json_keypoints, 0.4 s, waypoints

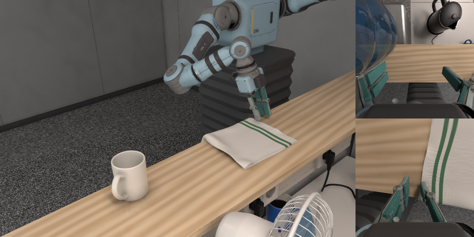R 336 -295 33, 23 21 -95, 5 -98 -20, 26. L 536 85 225, 0 0 -100, 0 -100 0, 120. Camera 960 -1103 511, -72 53 -44, 62 78 -6
{"right": {"points": [308.4, -320.0, 147.0, 334.7, -272.4, 37.6, 337.0, -317.4, 28.3]}, "left": {"points": [535.7, 85.3, 345.2, 535.7, 15.4, 225.2, 535.5, 155.3, 225.2]}}

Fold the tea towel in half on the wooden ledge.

{"right": {"points": [335.5, -333.3, 182.1, 374.0, -291.4, 74.0, 375.7, -336.8, 66.8]}, "left": {"points": [535.7, 85.4, 345.2, 535.7, 15.3, 225.3, 535.5, 155.3, 225.2]}}
